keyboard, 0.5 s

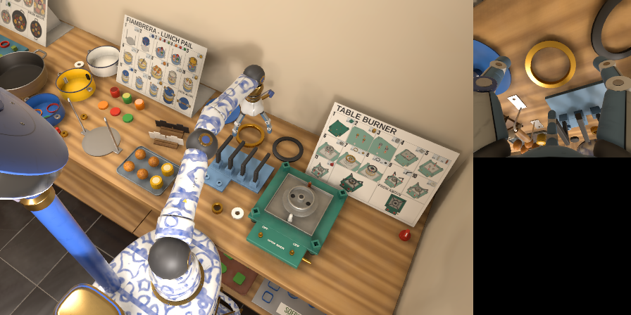R 63 1137 973, -1 100 0, 12 0 -99, 140, tips 0 -78 147, 67 39 147, -68 39 147. Base. Camera 2079, 1 81 58, 100 -1 0

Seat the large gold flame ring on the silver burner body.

> f32 w1 x1
